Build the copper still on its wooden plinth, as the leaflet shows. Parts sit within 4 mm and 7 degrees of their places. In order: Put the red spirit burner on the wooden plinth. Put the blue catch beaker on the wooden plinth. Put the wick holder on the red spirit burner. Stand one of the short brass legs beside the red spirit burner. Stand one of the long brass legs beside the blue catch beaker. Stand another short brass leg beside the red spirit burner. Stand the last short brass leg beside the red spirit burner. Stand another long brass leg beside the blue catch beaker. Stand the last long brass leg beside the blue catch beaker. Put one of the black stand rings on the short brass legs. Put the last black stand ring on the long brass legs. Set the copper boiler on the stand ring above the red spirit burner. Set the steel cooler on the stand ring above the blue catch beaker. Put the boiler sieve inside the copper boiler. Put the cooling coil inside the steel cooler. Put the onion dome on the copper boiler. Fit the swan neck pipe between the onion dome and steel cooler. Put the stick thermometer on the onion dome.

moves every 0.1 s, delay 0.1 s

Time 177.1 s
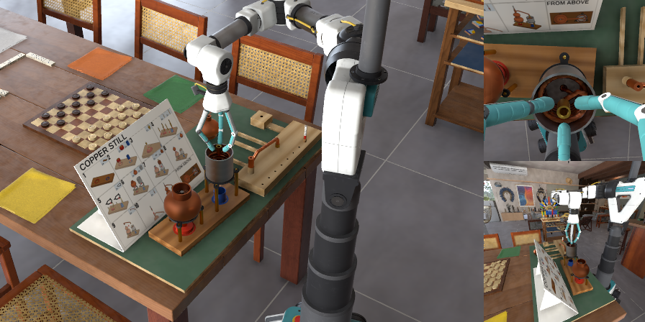C539 R483814656501600501592499539028t500480699i518510699m482510699e533735727

R496475538t500491500i508505500m492505500e529484514
R494486555t500486500i512507500m488507500
R492498566t500484500i514508500m486508500
R491507570500499500500t500484500i514508500m486508500
R491513570t500484500i515509500m485509500
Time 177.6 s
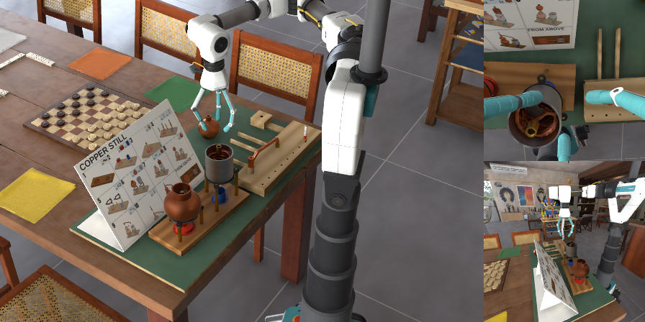C539 R481806675501600500592499539062t500462699i532519699m468518700e544730733

R491517569t500486500i513507500m487507500
R492520568501499501500
R492522567i503502500m497502500
R492525566501499501500e520502504
R492527566500499501500
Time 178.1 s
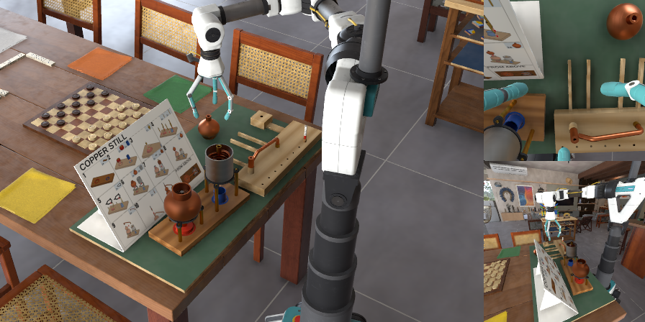C539 R477814704501600500591499541096t500446699i547527699m453527700e557731736

R492530565
R492532564500499501500
R492535562501499501500
R493538559
R494542554501499501500
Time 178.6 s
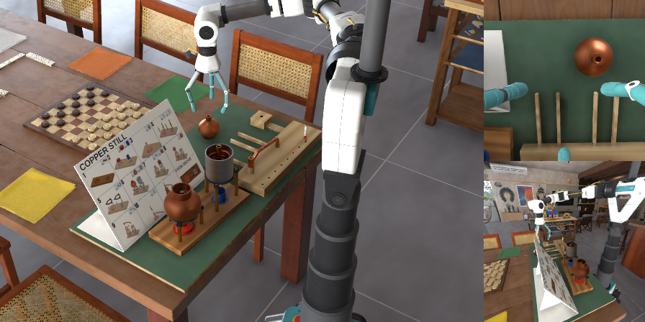C539 R474828731501600499591499542096t500446699i547527699m453527700e560734736

R494544548
R496540535501499501500
R498531521
R499518509
hold
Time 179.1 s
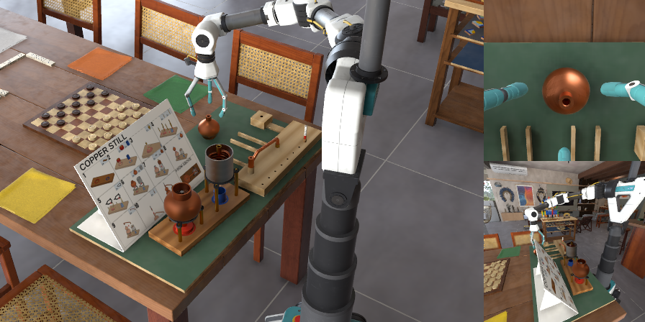C539 R472844748501600500590500543096t500446699i547527699m453527700e555741734

hold
R501499498
hold
hold
hold
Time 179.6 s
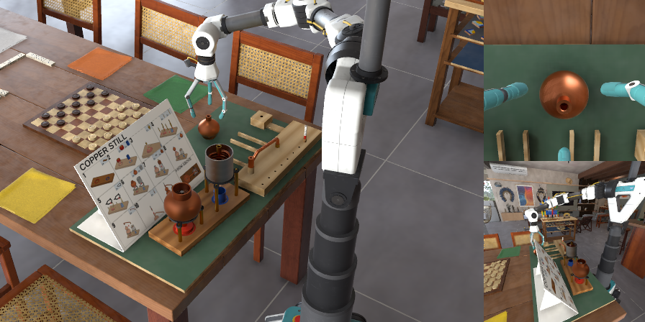C539 R471846748500600500590500543096t500446699i547527699m453527700e554742734

R501507498
R501517497
R501532497
R501540498
R501540499
R501532499500500500500t500503500i498498500m502499500
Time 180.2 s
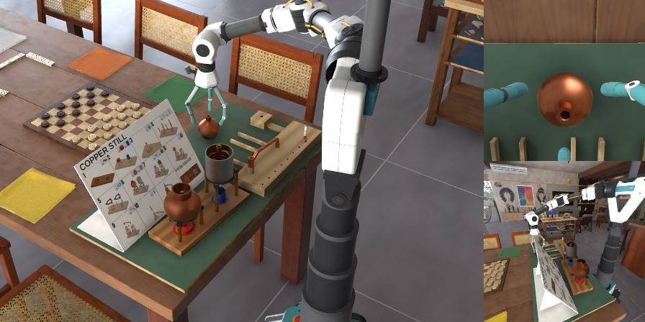C539 R472854748500600500590500543096t500446699i547527699m453527700e552745733

R501519499t500505500i496497500m504498500
R501509498t500505500
Rt500505500i495498500m504497500
Rt500505500i495498500m504497500
Rt500505500i496498500m504497500
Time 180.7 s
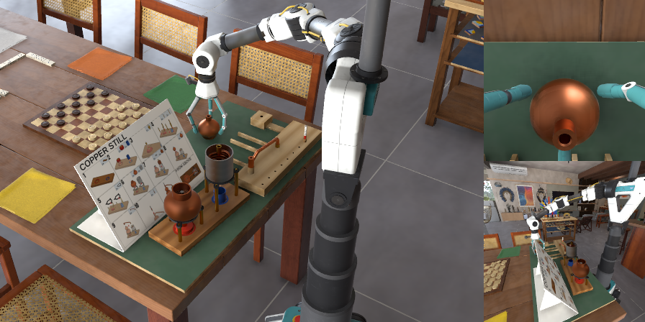C539 R472863748501600500590500543085t500451699i543524699m457525700e550750731

Rt500505500i496497500m504498500
Rt500505500i496497500m505498500
Rt500500501i500499500m505498500
Rt500503500i496498500
Rt500507499i490495499m508495499
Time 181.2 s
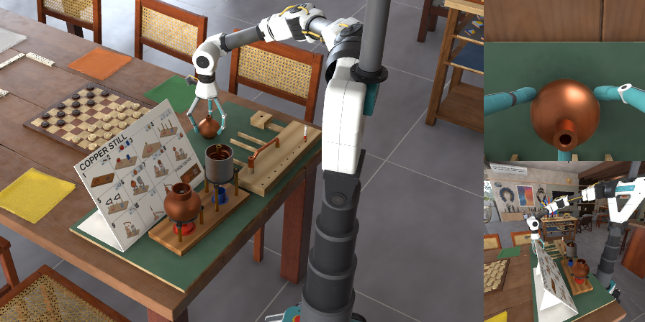C539 R471863748500600500590500543076t500457700i539522700m462522700e550750731

R501494499t500512497i484492497m513492497
R501486499t500512498i484491497m514491497e501493502
R501471497e505485506
R500454493t500510499
R499442485
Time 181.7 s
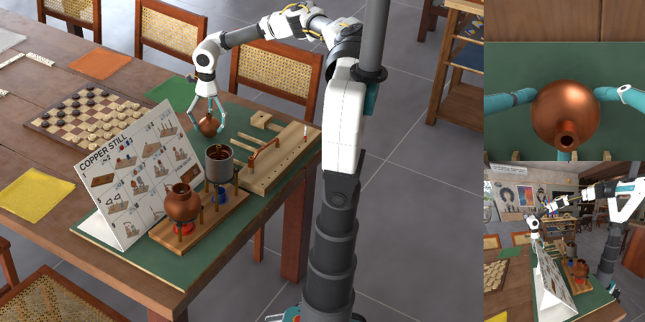C539 R472860748500600500590500543073t500459699i537522699m463521699e550748732

R498437476
R497438466
R496442458
R495448450
R495453445
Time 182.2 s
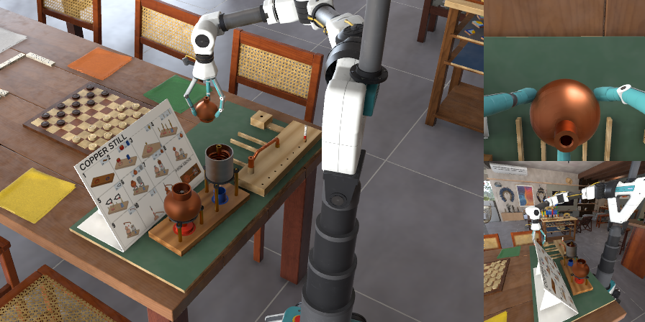C539 R470837738500600500590500543073t500458699i537522699m463521699e556738735

R494458440
R494463438i486490498m514493498
R494467435e482491496
R493470434
R493473433
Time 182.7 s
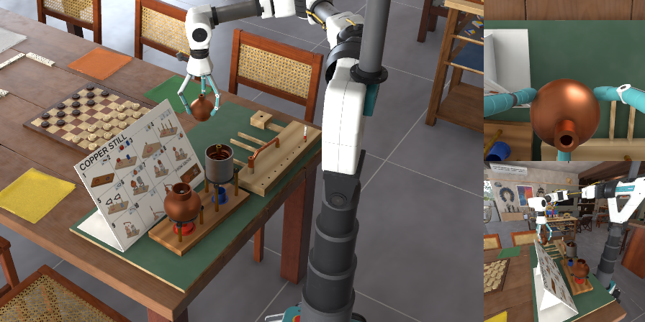C539 R467820715500600500590500543073t500458699i538522700m463521699e553733735

R493475432
R493477432
R493479431
R493482430
R493484429i485491497e461498481
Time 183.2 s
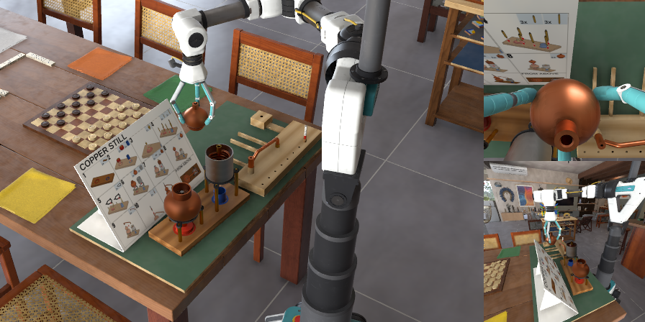C539 R464811687500600500590500543073t500458699i538521700m463522700e540731731

R493485429e459496478
R493487429e458496475
R493490429
R494493429
R493496429
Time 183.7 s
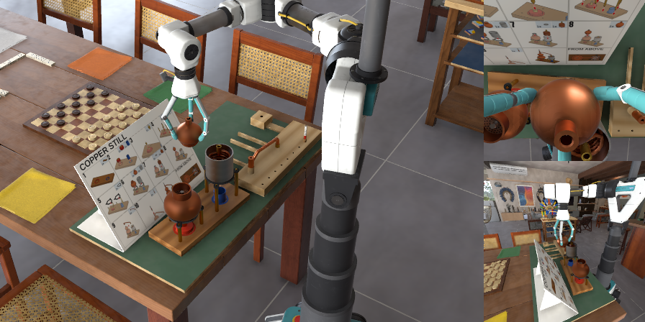C539 R460805658500600500590500543073t500458699i538522699m463522700e522730721

R493500429
R494509432
R494521438
R496528451
R498529469
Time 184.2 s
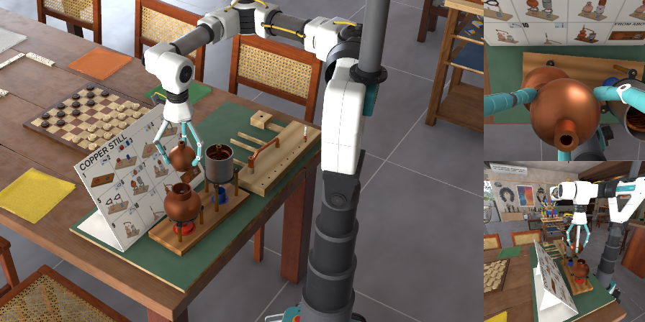C539 R457807630501600500590499543073t500458699i538522699m463522700e504733704

R500521484
R501512495
Ri485492497m513492497
hold
hold
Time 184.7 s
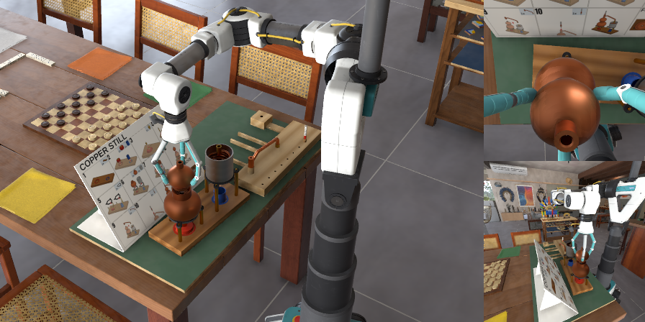C539 R456816623501600500590499543073t500458699i538522699m463521699e500737699

R501499498
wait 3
R501499498
hold
hold
R501501499500500499500
R500503500500500498500
R500506500
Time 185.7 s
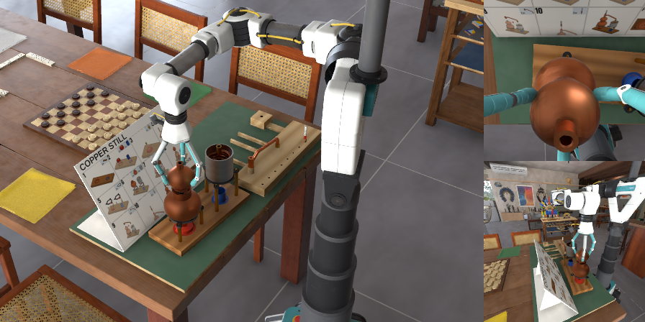C539 R456816623501600500590500543073t500458699i537522699m463521699e500738699

R500507499
R501508498
R501507498
R501505499
hold
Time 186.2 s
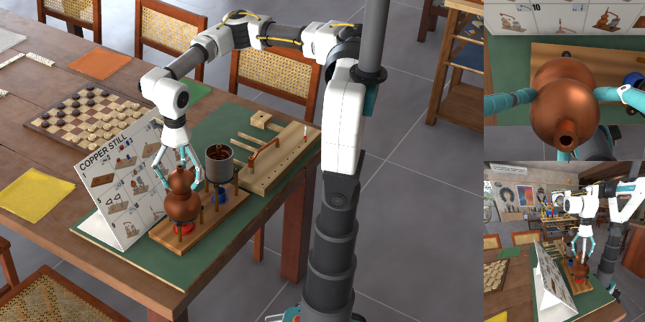C539 R456820623502600500590498543073t500458699i537522699m463521699e500739698

hold
Ri486491498m514493498
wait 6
Rt500505499i493495499m507496499
Rt500499500i500500501m500500501
Ri501501500m499500500
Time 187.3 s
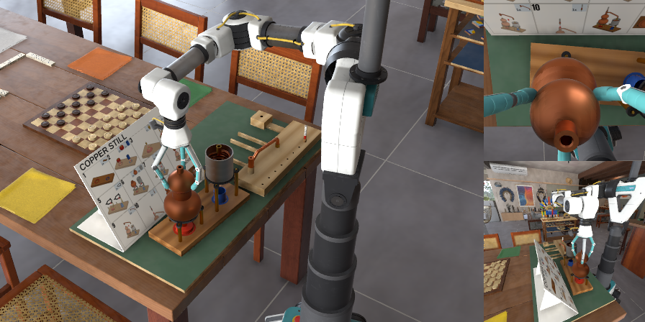C539 R456821623502600500590498543073t500458699i537522699m463521699e500740698

Rt500499500i501501500m499501500
Rt500498500i501501499m499501499
Rt500497500i502501500m498501500
Rt500492500i507504500m493504500
Rt500492500i506503500
hold
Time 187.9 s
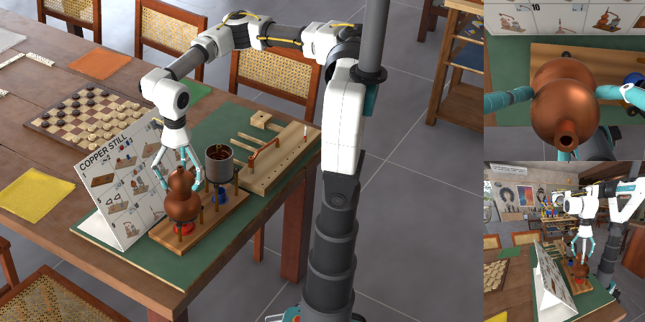C539 R456821623502600500590498543084t500452699i542525700m458524700e500740698

hold
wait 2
R500491499
R501481500
R501463501
R504451504
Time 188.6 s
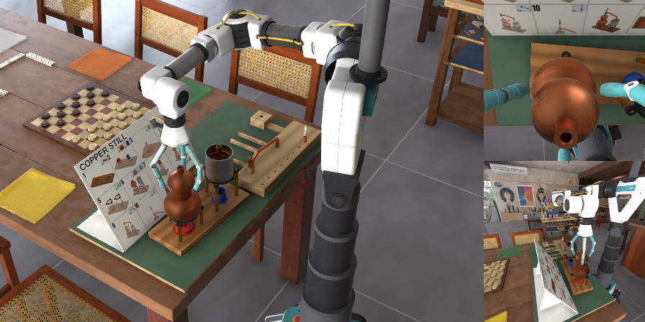C539 R456818623502600500590498543093t500447699i546526700m454526699e500739699

R512449516499500499500
R520456529t500503500i498499500m503499500e523477531
R529471544497499497500t500509500i493496500m507496500
R534485553495499497500t500512500i490494500m510494500
R537497558494499496500t500512500i490494500m510494500
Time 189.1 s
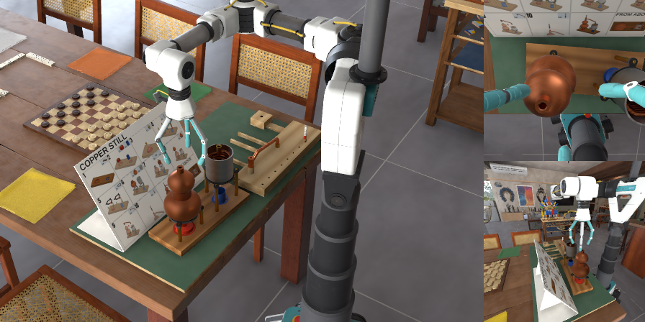C539 R460802629503600499590498543090t500449699i545526700m456526699e506730707

R537505560493499496500t500512500i490494500m510494500
R537510559493499495500t500511500i490494500m510494500
R536514558493499495500t500510500i489494500m510494500
R536517557493499494500t500503500i495497499m505497499
R535520556492499494500i499499500m501499500
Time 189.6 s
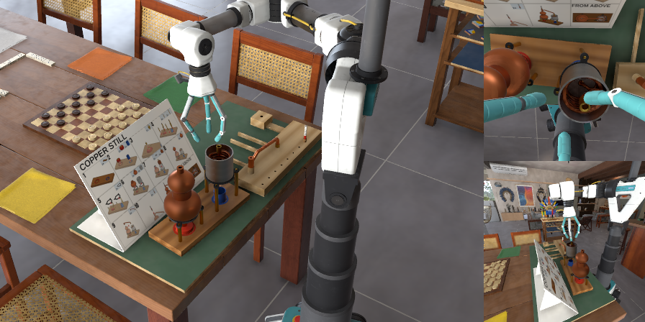C539 R476803655508599488589498545048t500471699i527515700m473515700e532733727

R535523556492500495500t500501500i499499500m501499500
R534525556492500495500t500506499i493496499m507496499
R535527555492499495500t500501500i498499500m501499500
R534528554492499495500t500502500i497499500m503499500
R534531553492499495500t500499501i502502501m498502501
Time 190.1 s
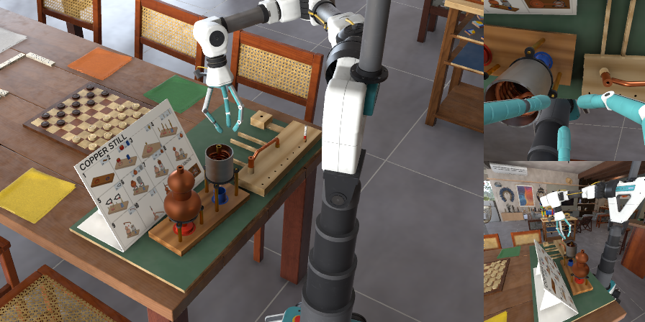C539 R491812678516596477589497546036t500475699i521512699m479512699e558735736

R534533552493499495500
R534537550493499495500i502501500
R533539547494499496500m499500500
R531543543495500497500e519501501
R529544536496500497500
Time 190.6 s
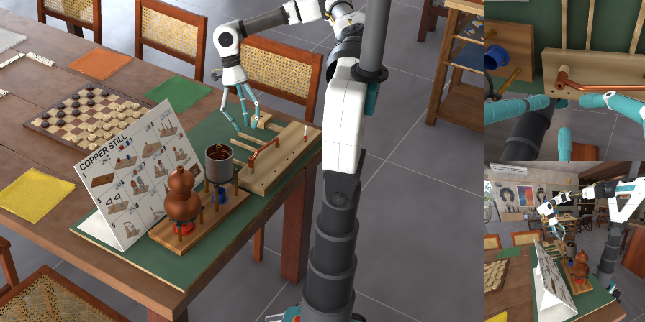C539 R506826699523591466588496548040t500474700i523513699m477513700e574737737

R522538524497500498500
R516529512
R509517504
hold
hold
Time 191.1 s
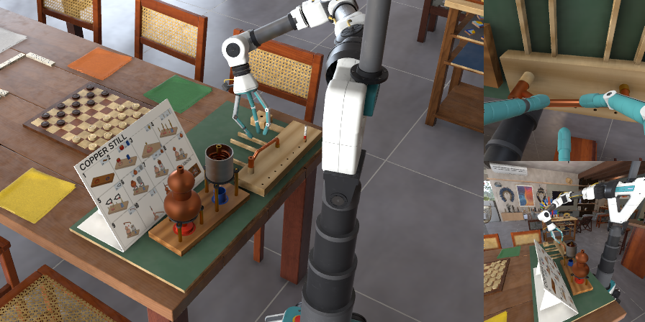C539 R514841709525589462588496548040t500474700i523513699m477513700e577738737

hold
R501499498
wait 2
R502503496
R503509494
R506517490
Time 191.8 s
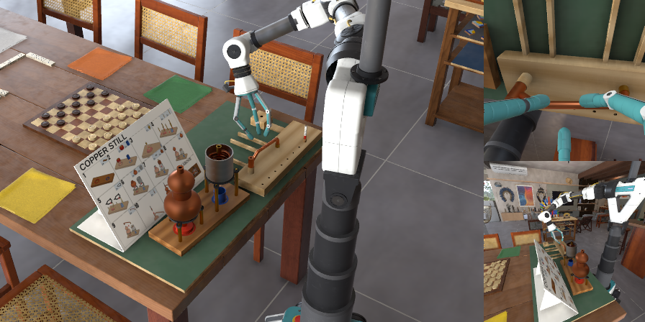C539 R515842709525589462588496548040t500474700i523513699m477513700e577738737

R507521489
R507521489
R506517490500500500500t500503500i498499500m503499500
R504511493t500505500i496498500m504498500
Rt500505500i496497500m504497500
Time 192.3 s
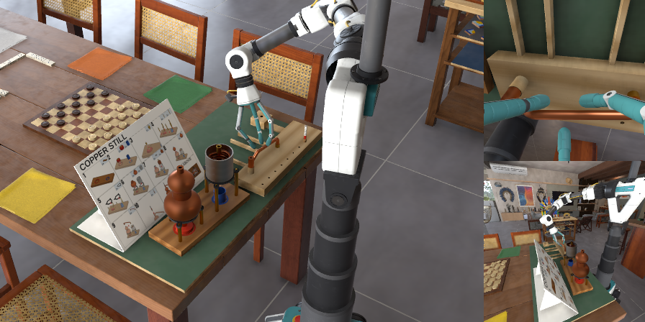C539 R517850705525589462588495548039t500475700i522513699m478513700e576741737

R501502498t500505500i496497500m504497500
Rt500505500i496498500m504497500
Rt500505500i496498500m504498500
Rt500505500i496498500m505498500
Rt500505500i496498500m500501500
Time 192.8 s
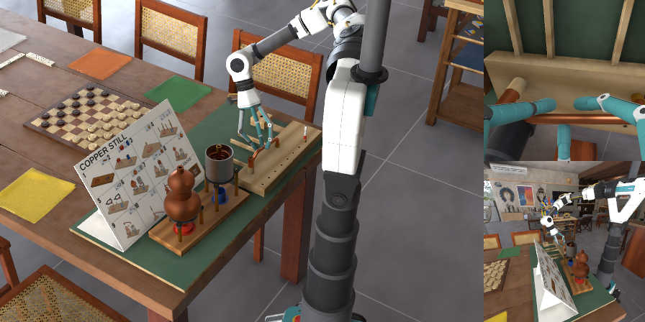C539 R518852704526589462588495548023t500484700i516509699m484509700e576742737

Rt500505500i496498500
Rt500505500i496498500m498501500
Rt500505500i496498500
Rt500505500i496498500
Rt500505500i496497500
